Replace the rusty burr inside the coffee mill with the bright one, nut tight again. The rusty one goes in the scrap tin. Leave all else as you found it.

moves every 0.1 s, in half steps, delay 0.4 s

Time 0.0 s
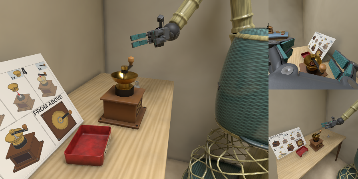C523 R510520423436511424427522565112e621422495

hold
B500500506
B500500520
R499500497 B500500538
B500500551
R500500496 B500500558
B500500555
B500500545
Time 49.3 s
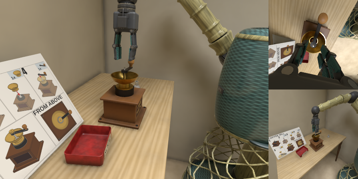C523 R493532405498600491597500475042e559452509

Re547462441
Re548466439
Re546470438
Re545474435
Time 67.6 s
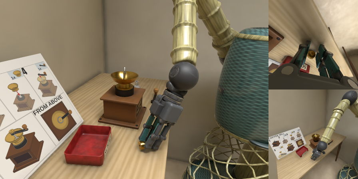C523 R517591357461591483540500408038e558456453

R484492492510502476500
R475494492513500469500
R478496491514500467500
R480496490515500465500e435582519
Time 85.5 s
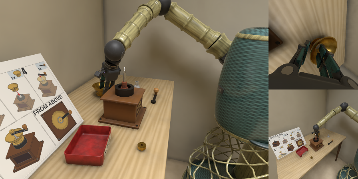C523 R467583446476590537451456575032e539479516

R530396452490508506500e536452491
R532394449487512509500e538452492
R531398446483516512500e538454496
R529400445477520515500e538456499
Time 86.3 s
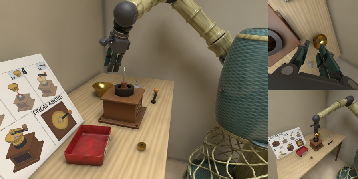C523 R477549431473591531461460583032e551462513

R535550435462530514500
R521584457475518510500e487508491
R510588480487508503500e478518491
R504574493e479518492
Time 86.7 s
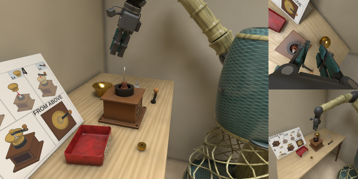C523 R486528415463592514488480597032e560453513

R501546498497500501500e487512496
R503520499
R502506501
hold
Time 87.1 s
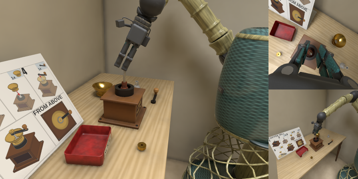C523 R491539405457590503503498600032e558453510

hold
R500512500501500498510
R501524498
R501530498
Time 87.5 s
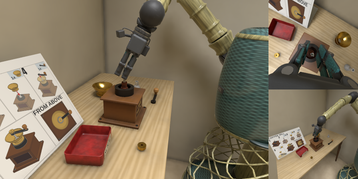C523 R491548405457590501504501600032e557455510

R501528498
R503524499
R503522499e490508497
R500512500e493508501
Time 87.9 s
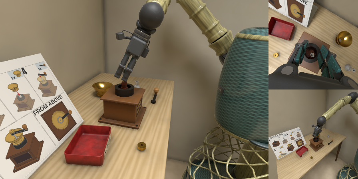C523 R491551405458591502504500600042e556455509

hold
hold
hold
R500500500500500500470
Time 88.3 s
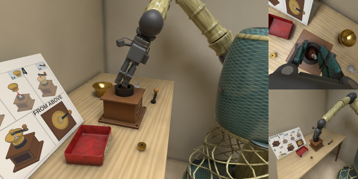C523 R492556405458591502504500600042e554457508

hold
hold
hold
hold
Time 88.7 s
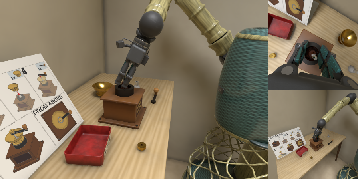C523 R491557405458591502504500600042e554457508

hold
R501480498
R501458498500500500490
R500438500e519484512
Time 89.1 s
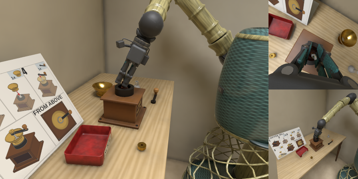C523 R491557405458591502504500600020e554457508

R500430500e520484514
R500424500e521482512
R501426498e521482508
R503426499e521482506
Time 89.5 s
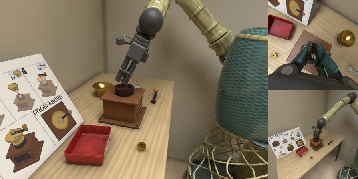C523 R491554405458591502504500600020e555456508

R501428498e520484505
R497430492500498500500e514488498
R490440479500496500500e506492487
R478470454500490500500e485506468
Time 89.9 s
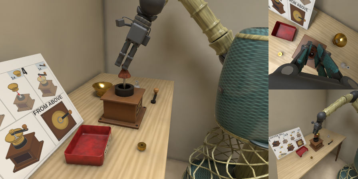C523 R491539405458591502504500600020e560452511

R468508430502484501500e463520448
R461548416500480500500e451534438
R462568414500480500500e447542436
R465574418499480502500e446548438
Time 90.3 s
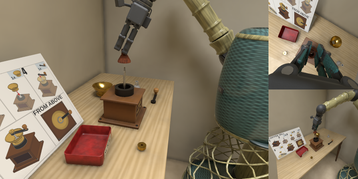C523 R491524404458591501503500600020e563449511

R464576420499480502500e449552437
R463578417497480501500e451556436
R463576417497482501500e454558435
R464576420499482502500e457560434
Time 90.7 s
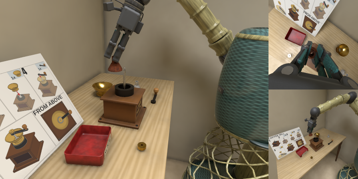C523 R484528389459591497491499600020e553456498

R465578422499482502500e460562436
R470580434498484504500e465560445
R477576448498486504500
R487560471
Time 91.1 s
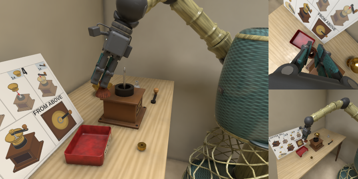C523 R475546369460591490475500597020e542468483

R496542489
R501522498
hold
hold
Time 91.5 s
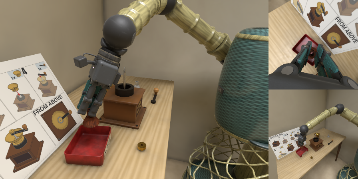C523 R468563354461591485464500593020e535481471

hold
Re504492496
R500500500500498500500e520470483
Re533454469
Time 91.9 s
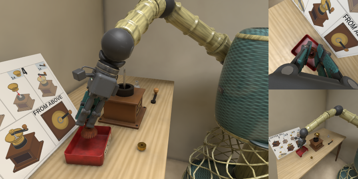C523 R468569353460590485463500593020e534483469

Re538450463
Re539452461
Re540458460
Re541462458
Re541464458
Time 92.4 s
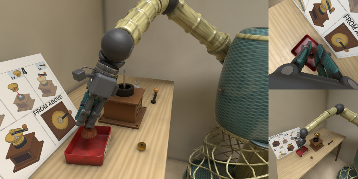C523 R468569353461590484462500593020e537478465

R500496500e532472467
hold
hold
hold
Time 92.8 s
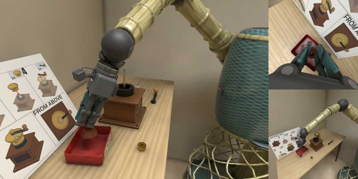C523 R468569353461591484462500593020e546468457

hold
R504512504
R505528507
R504540506
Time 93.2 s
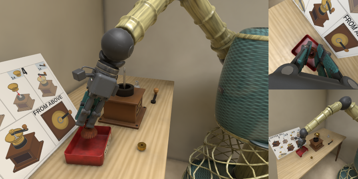C523 R467569353461591484462500593020e550465453

R502540501
R502538501
R502528501
R502514501
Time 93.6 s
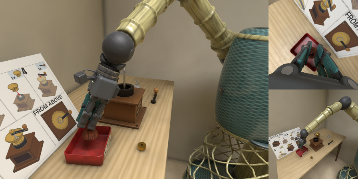C523 R468572354460591484463500593020e550465452

hold
hold
hold
R500500500
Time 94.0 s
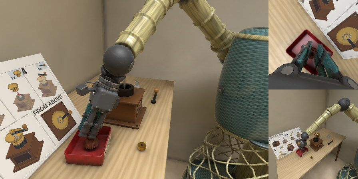C523 R468580354461591484463500593020e549468450

R500504500
R500508500
R500508500
R500508500e494506504
R502508501e489510508
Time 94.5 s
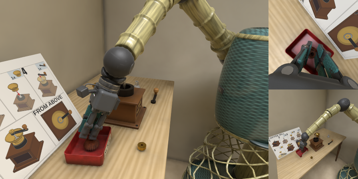C523 R468581354461591484463500593020e548468450

R500498500e503498499
hold
hold
R502500501
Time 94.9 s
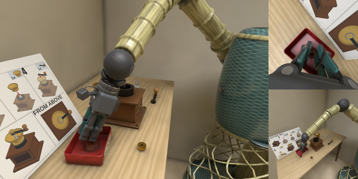C523 R468583354460590484462500593020e548469450

hold
hold
R500500500500500500522
hold
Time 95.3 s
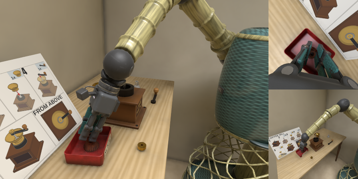C523 R468583354461591484462500593020e548469449

hold
hold
hold
hold
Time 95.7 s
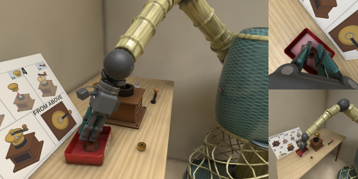C523 R468583354461590484462500593023e548469449

R502496501
R502478501
R502456501500502500500
R500432509500504500500
R501416521501506498500
R502412546500514496500
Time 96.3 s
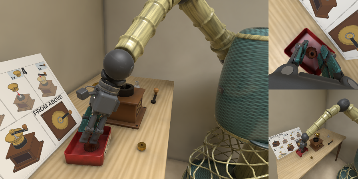C523 R468583354461591484462500593042e548469449

R501416570500524496500
R501428588501530494500
R502440599501534494500
R504448605501536494500
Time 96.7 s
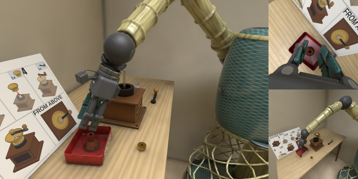C523 R468569356460591485465500594042e551463454

R504452605502536496500
R508460606502534496500
R514468612502534496500e540462551
R519478614504534497500
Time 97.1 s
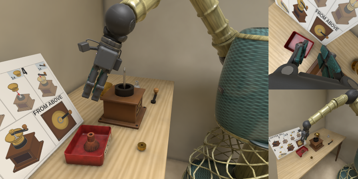C523 R469553374462592493485501599042e559452465

R524486614503534499500
R530496611503530499500
R535506609503528499500
R541514612503528499500
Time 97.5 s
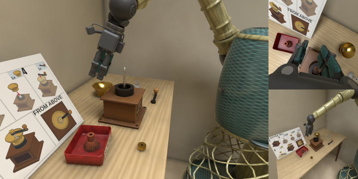C523 R471544397463593503511501599042e568443475

R545520607504526502500
R545526603504522502500
R547532599504520502500
R549538600502520501500
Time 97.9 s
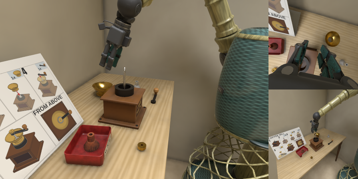C523 R476543418465593511530500595042e579435484

R552538597502518501500
R551538595504518502500
R551538595504518502500
R550544594503518504500
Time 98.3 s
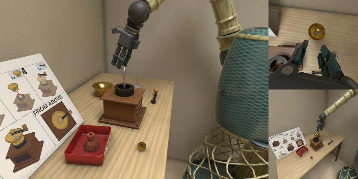C523 R486547441466592518547500588042e589429489

R547550590503518504500
R539558571502514501500
R529564550502510501500e482506469
R515558528
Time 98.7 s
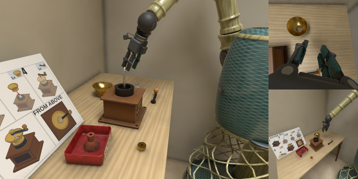C523 R498557464468591524559500580042e598425492

R505542512
R502522501
hold
hold
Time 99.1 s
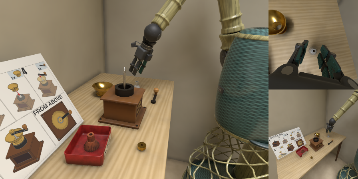C523 R506567479469591528567500574042e599425487

R500498500
R500502500
R498512504
R497522505
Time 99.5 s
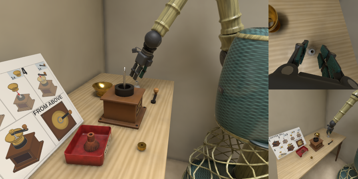C523 R507575482469591529568500573042e595426483

R496528504
R498530504
R499526502
R500522500
hold
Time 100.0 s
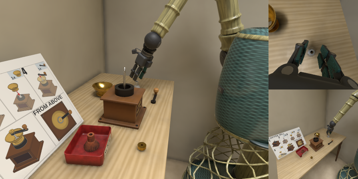C523 R507577482469591529568500573042e593427481

R500504500
hold
hold
R501500498500500500470
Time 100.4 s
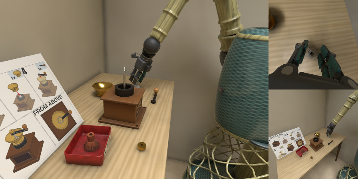C523 R507583483469591529568500573042e589430476

hold
hold
hold
R500498500
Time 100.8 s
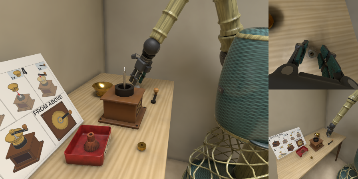C523 R507584483469591529568500573042e588430475

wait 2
R499478497
R499454493
R496434476500494500500
R492422454499488497500
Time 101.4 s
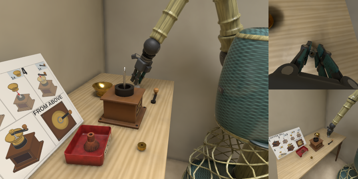C523 R507584483469591529568500573021e589430475

R486422428499482497500
R482426411499478497500
R481432403499474497500
R481432403498474499500
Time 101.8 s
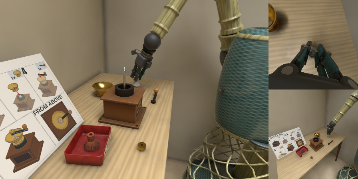C523 R507577482469590529568500574021e594427482

R481432403496474498500
R481432403498474499500
R481434403498474499500
R482432402497474501500
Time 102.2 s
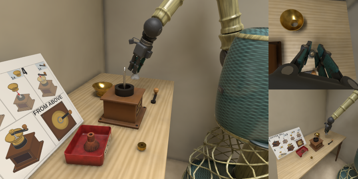C523 R503559463466591523554499584021e600425492

R483432404499476502500
R482432406499476502500
R481434403499474502500
R481436403498474504500
